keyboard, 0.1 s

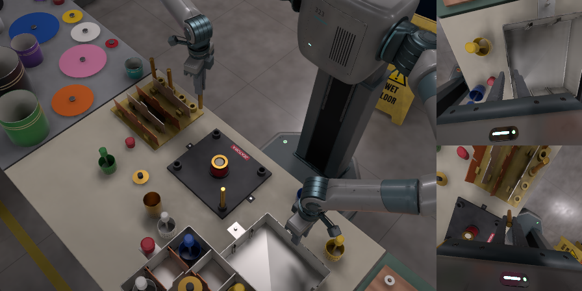R -56 1131 1023, -1 100 1, 41 0 91, 15. L 244 1202 514, 0 100 0, -74 0 -68, 27. Base. Camera 2111, 0 82 57, 100 -1 0

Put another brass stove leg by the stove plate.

R> d16 f1 s18 e2 x7
